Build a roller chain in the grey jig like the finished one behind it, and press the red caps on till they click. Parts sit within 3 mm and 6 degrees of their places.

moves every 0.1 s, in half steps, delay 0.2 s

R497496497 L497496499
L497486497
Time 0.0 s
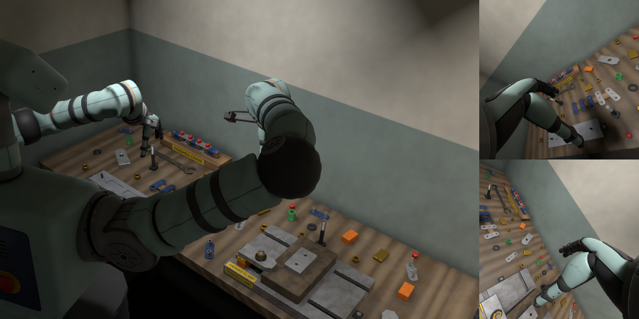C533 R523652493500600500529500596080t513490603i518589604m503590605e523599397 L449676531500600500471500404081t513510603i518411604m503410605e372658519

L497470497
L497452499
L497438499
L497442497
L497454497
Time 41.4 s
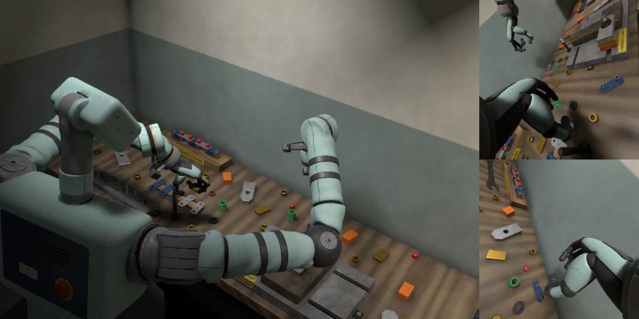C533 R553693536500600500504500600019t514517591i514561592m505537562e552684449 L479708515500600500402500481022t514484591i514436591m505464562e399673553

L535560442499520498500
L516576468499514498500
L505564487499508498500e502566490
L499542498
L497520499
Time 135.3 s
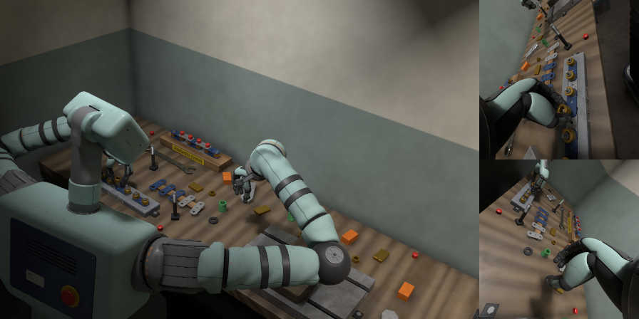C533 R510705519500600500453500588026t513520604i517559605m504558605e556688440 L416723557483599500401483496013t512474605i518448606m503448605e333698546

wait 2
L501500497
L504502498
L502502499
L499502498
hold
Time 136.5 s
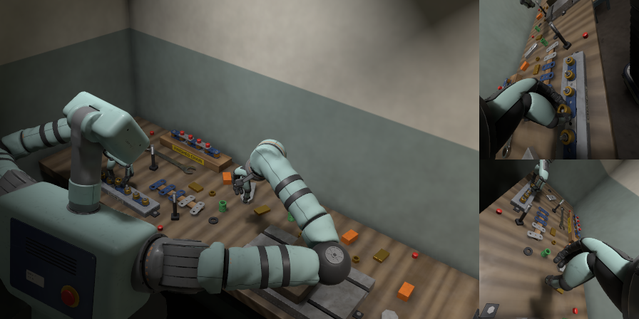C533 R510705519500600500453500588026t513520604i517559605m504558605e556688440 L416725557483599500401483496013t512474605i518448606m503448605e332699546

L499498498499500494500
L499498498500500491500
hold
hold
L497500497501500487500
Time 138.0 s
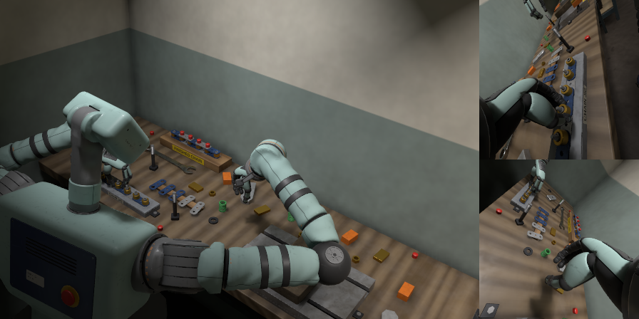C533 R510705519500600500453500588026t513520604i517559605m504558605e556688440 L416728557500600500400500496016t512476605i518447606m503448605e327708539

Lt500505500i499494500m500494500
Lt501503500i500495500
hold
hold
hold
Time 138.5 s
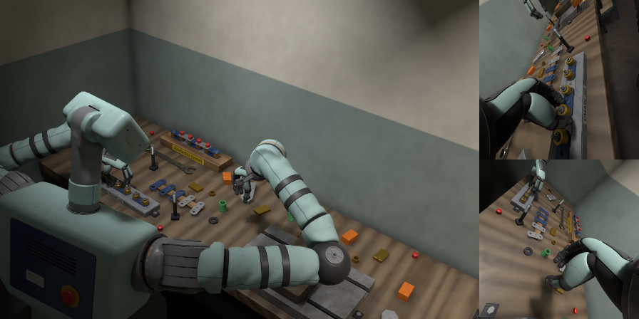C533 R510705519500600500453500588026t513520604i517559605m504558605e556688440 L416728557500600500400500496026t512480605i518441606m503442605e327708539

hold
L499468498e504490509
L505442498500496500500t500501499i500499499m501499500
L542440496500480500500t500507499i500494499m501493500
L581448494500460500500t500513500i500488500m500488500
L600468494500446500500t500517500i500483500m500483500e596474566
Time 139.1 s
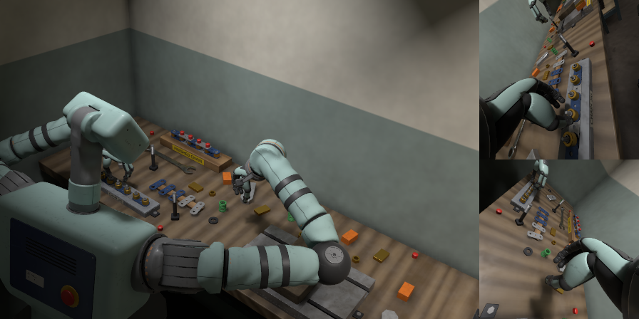C533 R510705519500600500453500588026t513520604i517559605m504558605e556688440 L420719556500600500401500489029t512481604i518440605m504440605e330701544

L607486493502440499500t500518500i500482500m500482500e614486562
L608496491502438499500e628482554
L605504490501438497500
L597524491501442497500m500498500
L583542493501452497500
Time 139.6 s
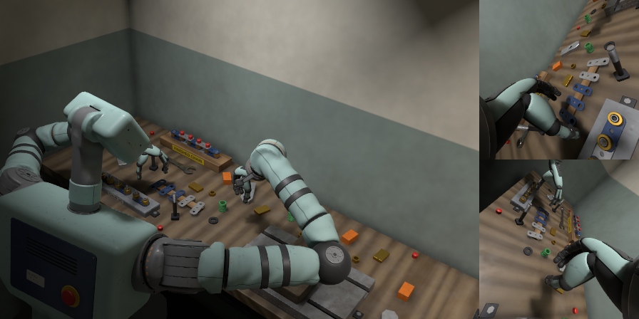C533 R510705519500600500453500588026t513520604i517559605m504558605e556687440 L449716555499600499421499438071t512502604i518418605m504418605e362694559

L550546495502470499500
L518540496502486499500
L501524497
hold
hold
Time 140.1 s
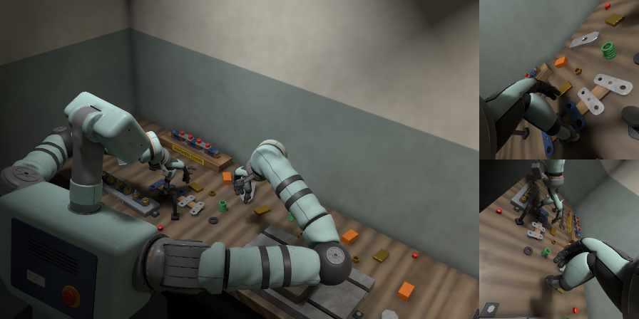C533 R510705519500600500453500588026t513520604i517559605m504558605e556688440 L461726554500600500440500420073t512503604i518418605m504418605e377696560

hold
L501512497
L501526497t500498500i500501500
L499526498t500499500m500502500
L497520499
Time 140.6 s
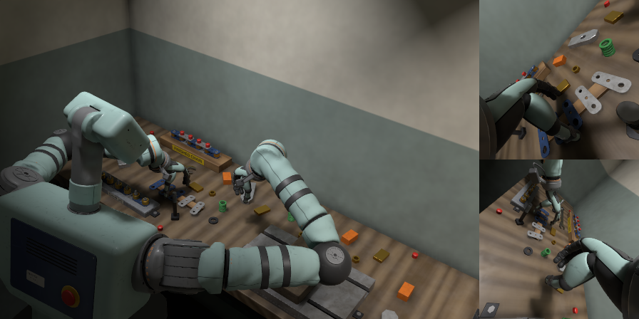C533 R510705519500600500453500588026t513520604i517559605m504558605e556688440 L461729554500600500439500420073t512503604i518418605m504418605e377697560

L497510497m500501500
hold
L499498498
Lt500496500i500504500m500503500
Lt500494500i500509500m500508500
Li500506500m500510500
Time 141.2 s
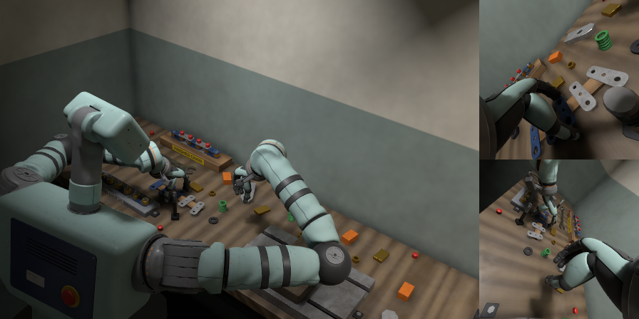C533 R510705519500600500453500588026t513520604i517559605m504558605e556688440 L461733554500600500439500420069t512502604i518420605m504420605e377701559

Lt500494500i500506500m500505500
Lt500498500i500501500m500499500
Lt500494501i499504501m500499500
Lt501490500i499507500m500502499
hold
Lm500503500
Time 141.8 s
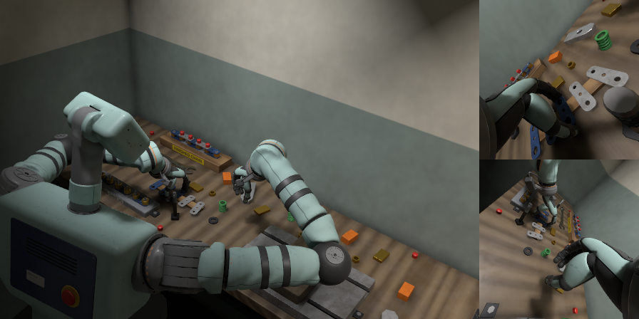C533 R510705519500600500453500588026t513520604i517559605m504558605e556688440 L461733554500600500439500420059t512497604i518425605m504426605e377701559

Li500507500
Lt500491500
hold
hold
L497476499500506500500
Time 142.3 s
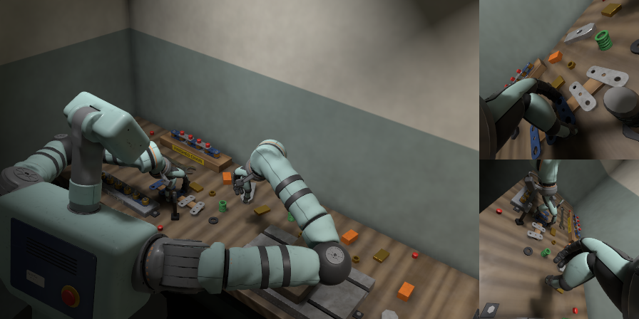C533 R510705519500600500453500588026t513520604i517559605m504558605e556688440 L461733554500600500439500420057t513496604i518426605m503427605e377701559

L497454497498514501500e495486502
L491446495498530501500
L486448493496546502500
L481454491494554501500
L475462489494556501500
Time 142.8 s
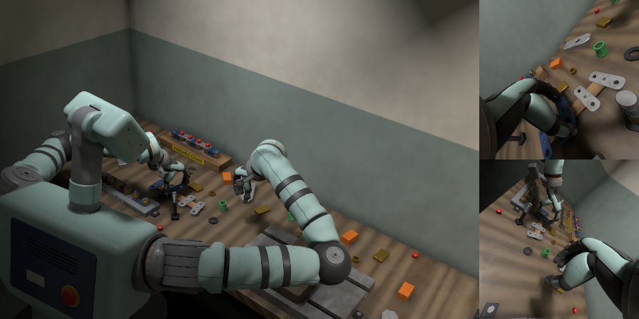C533 R510705519500600500453500588026t513520604i517559605m504558605e556687440 L460724553499600499426498432057t512496604i518426605m503427605e373697560

L469472485494558501500
L466480483494558501500e468518493
L464488483492558501500e474524492
L464494483491558500500
L463498482491558500500
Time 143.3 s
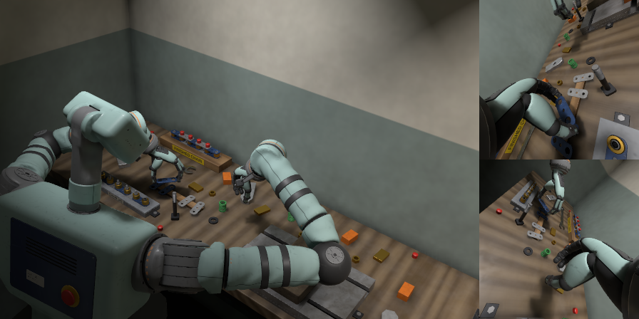C533 R510705519500600500453500588026t513520604i517559605m504558605e556688440 L453717550496600495402495481057t512496604i518426605m503427605e363700558

L460500481491558500500
L459500481491558500500
L458506480491558500500
L460516479492554497500e495526494
L465526481493544499500e496530491
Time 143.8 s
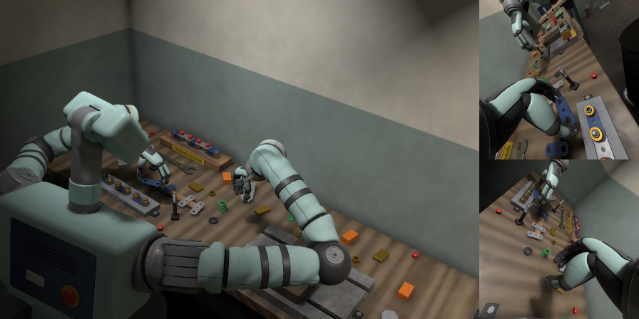C533 R510705519500600500453500588026t513520604i517559605m504558605e556688440 L443716545493599490405497531057t512496604i518426605m503427605e359702557

L478532490496526500500
L491532495
L497520497
L499504498
hold
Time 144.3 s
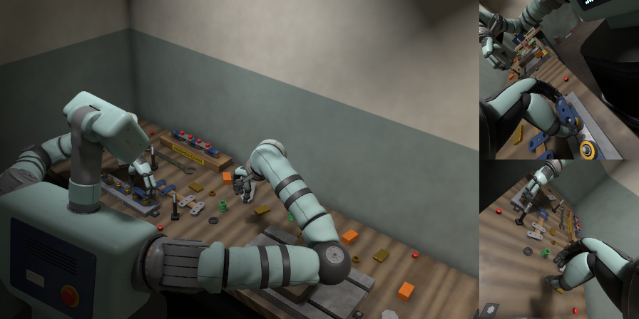C533 R510705519500600500453500588026t513520604i517559605m504558605e556688440 L436724542491599487420501560057t512496604i518426605m503427605e356709554

hold
L499500498
L499502498502502499500
L499502498
L499502498502500499500
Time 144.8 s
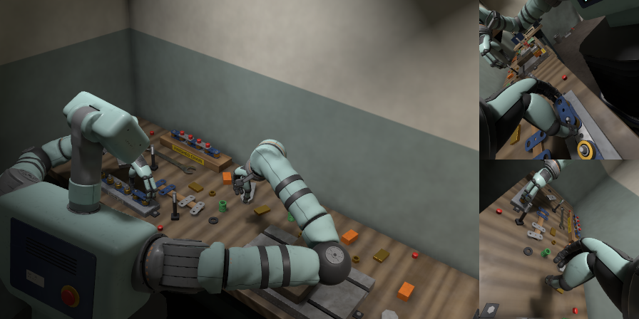C533 R510705519500600500453500588026t513520604i517559605m504558605e556688440 L436725542491599488420500560057t512496604i518426605m503427605e357710554

hold
L498498495
L496498495
L494498496
L496498495506500495500
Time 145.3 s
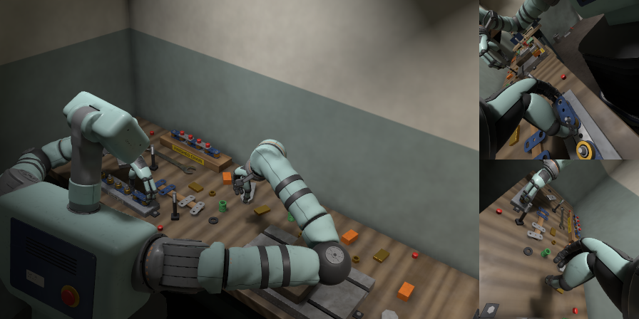C533 R510705519500600500453500588026t513520604i517559605m504558605e556688440 L436726541492599489420500560057t512496604i518426605m503427605e356710554

L498498495513500490500t502491500
L496498495515500489500
L495500498517500488500
hold
L499498498
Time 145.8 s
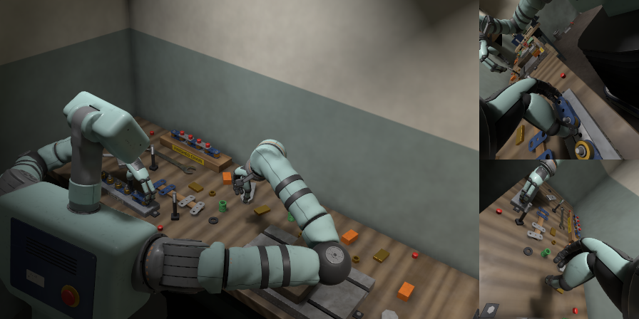C533 R510705519500600500453500588026t513520604i517559605m504558605e556687440 L435726541500600500420500560057t513496604i518426605m503427605e353713552

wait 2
L499498498
hold
L499498498502500499500t500492500i499506500m500501500
Lt500497500i500503500
Lt500501500i500499500m500499500
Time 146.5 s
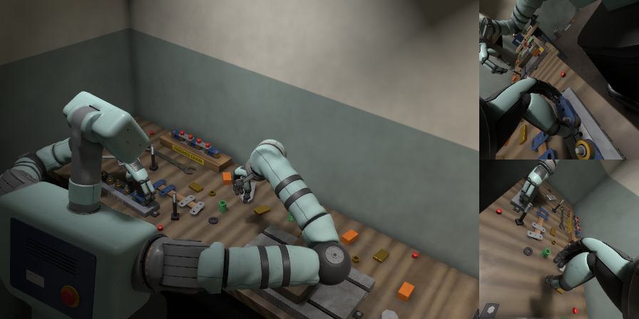C533 R510705519500600500453500588026t513520604i517559605m504558605e556688440 L436727541501600501420500560057t513496604i518426605m503427605e353713552

Lt500501500i500499500
Lt500502500i500498500m500498500
Lt500502500i500498500m500497500
Lt500505500i500496500m500494500
Lt500504500i500496500
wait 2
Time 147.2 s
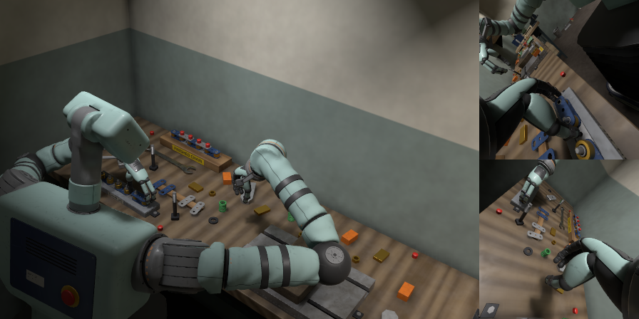C533 R510705519500600500453500588026t513520604i517559605m504558605e556688440 L436727541501600501420500560066t513500604i518422605m503422605e353713551

L499494498
L499476498t500499500
L497454499500498500500t500501500i500499500m500498500e508476514
L506454508500480500500i500498500
L520466520498458501500
L525476526497446499500
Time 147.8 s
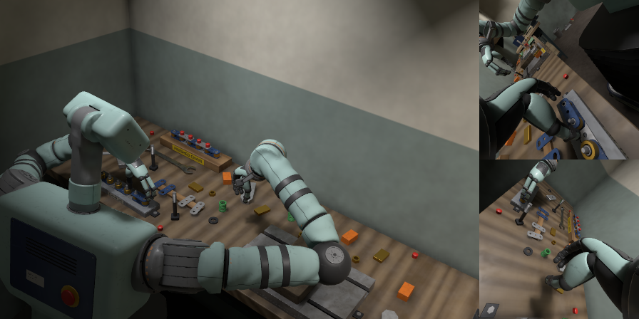C533 R510705519500600500453500588026t513520604i517559605m504558605e556688440 L436722541501600501420500560070t513502604i518420605m503420605e354710553

L523488527499442498500
L522494525500440500500e505494502
L522496525500440500500
L522498523502442499500
L521498521502442499500
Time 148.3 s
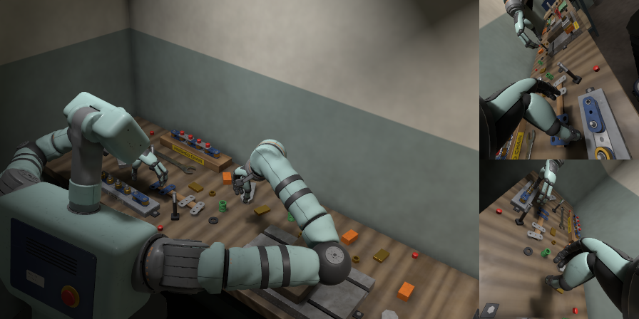C533 R510705519500600500453500588026t513520604i517559605m504558605e556688440 L442717548500600500401500514073t513503604i518418605m503418605e354705555

L521500521499442498500e522486510
L521502521499440498500e529488511
L522506523500440500500e534486511
L520512524500442500500e537486509
L516520517500446500500e536492508
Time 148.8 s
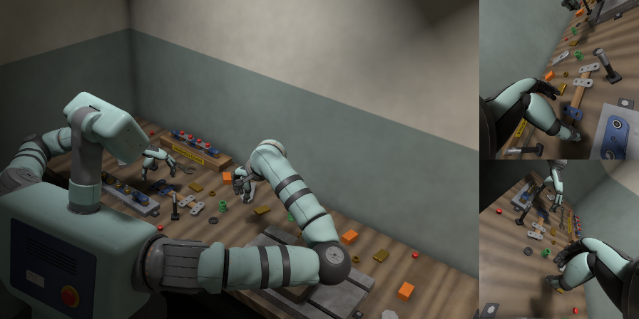C533 R510705519500600500453500588026t513520604i517559605m504558605e556688440 L449718556500600500412500453073t513503604i518418605m503418605e361699558

L511528510500454500500
L505528506502468499500
L501526502502482499500
L499518498500492500500
hold
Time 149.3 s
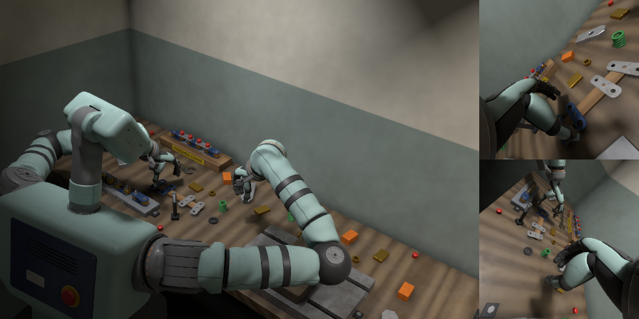C533 R510705519500600500453500588026t513520604i517559605m504558605e556688440 L453725560500600500438500421073t513503604i518418605m503418605e368699559

hold
L497510499
L497524499500502500500t500498500i500501500
L497526499t500499500i500502500m500501500
L497522499
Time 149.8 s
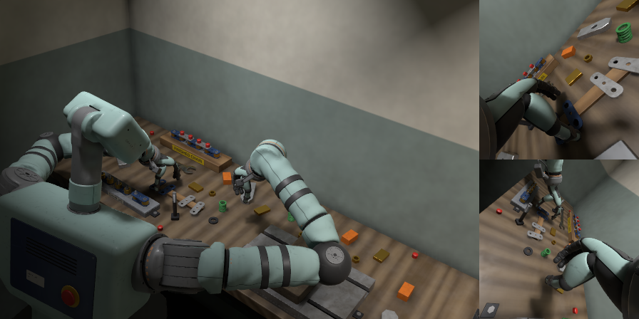C533 R510705519500600500453500588026t513520604i517559605m504558605e556688440 L453728560500600500440500420073t513503604i518418605m503418605e368700559

L497512499
hold
L499496498
Lt500496500i500503500m500503500
Lt500494500i500506500m500508500
Lt500494500m500510500
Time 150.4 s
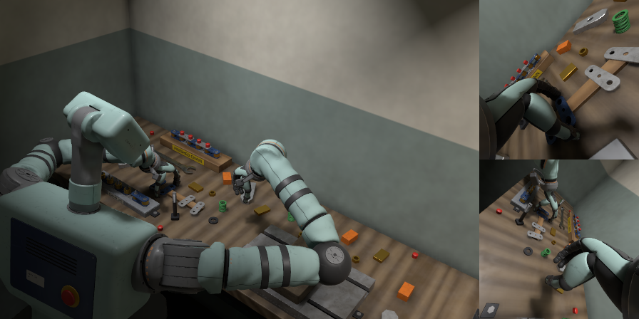C533 R510705519500600500453500588026t513520604i517559605m504558605e556688440 L453733560500600500439500421069t513502604i518420605m503420605e367704558

Lt500494500i500506500m500505500
Lt500498500i500501500
Lt500494501i500503501
Lt500490500i499506500m500502499
hold
Li499507500m500503500
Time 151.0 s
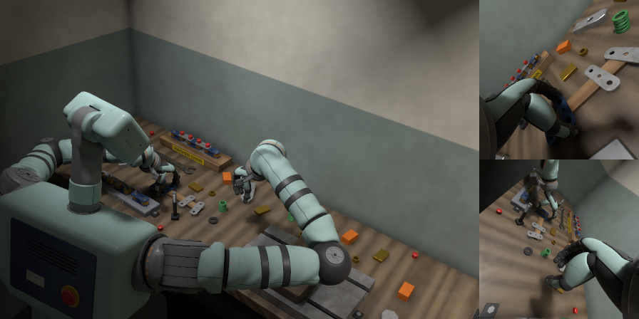C533 R510705519500600500453500588026t513520604i517559605m504558605e556688440 L453733560500600500439500421058t513496604i518425605m503426605e367704558

Li500507500
Lt501491500
hold
hold
L497468499502508499500
L491438500502518499500
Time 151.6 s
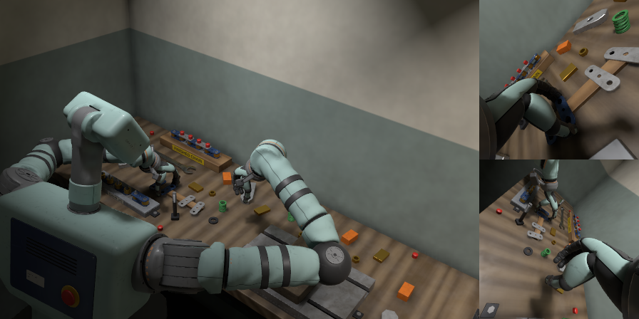C533 R510705519500600500453500588026t513520604i517559605m504558605e556688440 L453733560500600500439500421056t513495604i518425605m503427605e367704558

L471426500504536498500
L451428503505554498500e431486489
L434446506505562498500e415502477
L426468507505564498500e413510467
L426484505506566499500e420514464
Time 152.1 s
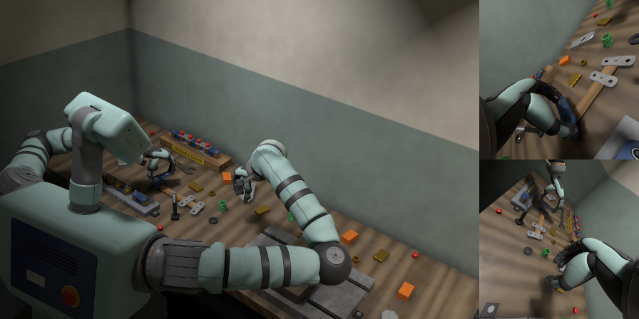C533 R510705519500600500453500588026t513520604i517559605m504558605e556688440 L446718561502600503417503445056t513495604i518425605m503427605e353698556

L426494505506566499500e431516463
L426496507507566501500e445514466
L426498507510566502500e458512471
L424500506510566502500
L419506506508564503500
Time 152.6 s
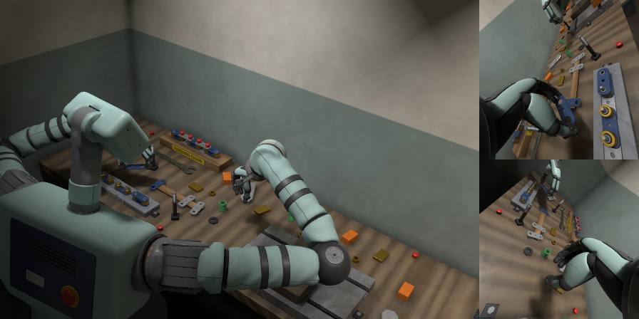C533 R510705519500600500453500588026t513520604i517559605m504558605e556688440 L427715563505600507400506498056t513495604i518425605m503427605e336701548

L416518508509560505500
L419532506509554505500
L449540503505534502500
L482542499501512502500
L497526497
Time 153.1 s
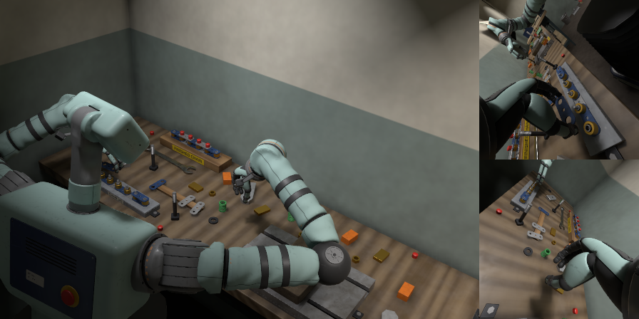C533 R510705519500600500453500588026t513520604i517559605m504558605e556688440 L405720566510599513417501556056t513495604i518425605m503427605e325703539

hold
L499498498501500502500
L499498498e509508505
hold
hold
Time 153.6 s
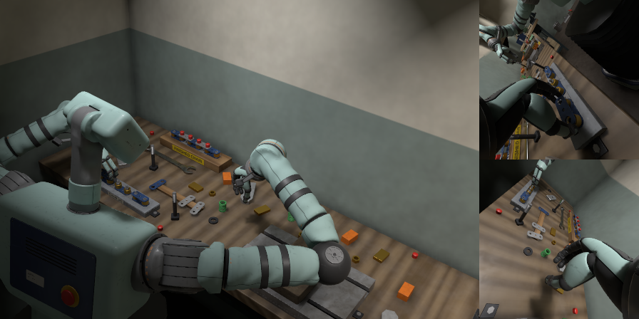C533 R510705519500600500453500588026t513520604i517559605m504558605e556688440 L404725566509599512419500558056t513495604i518425605m503427605e325705539

L498500496502502499500
L498504496504502498500
L498504496503502497500
hold
L500500500500500500500
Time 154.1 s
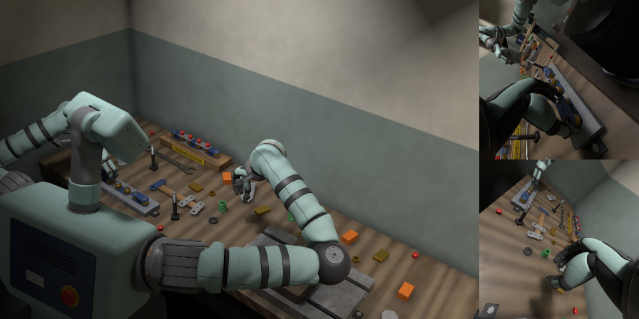C533 R510705519500600500453500588026t513520604i517559605m504558605e556688440 L404726566510599514419500559056t513495604i518425605m503427605e325707538

L501500502
L503498501
L503498501
L501498502494500505500
L500498500487500510500
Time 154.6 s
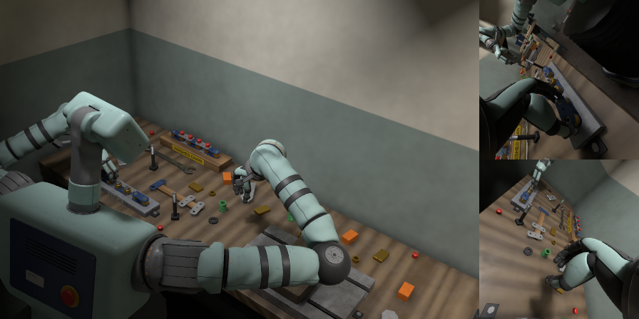C533 R510705519500600500453500588026t513520604i517559605m504558605e556688440 L404726566511598514420500560056t513495604i518425605m503427605e326708538

L500498500485500511500
L502498499485500511500
L501498497490500507500
hold
L497498497
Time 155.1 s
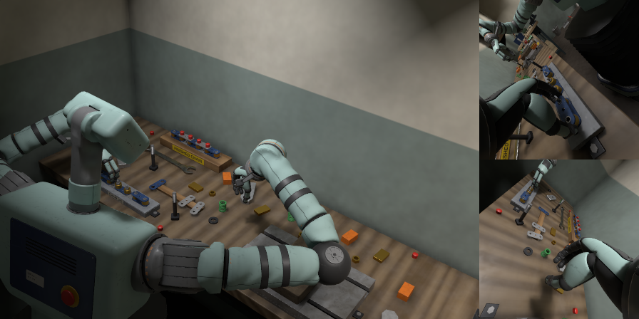C533 R510705519500600500453500588026t513520604i517559605m504558605e556688440 L404727566502600503420500560056t513495604i518425605m503427605e329704542

hold
hold
hold
hold
hold
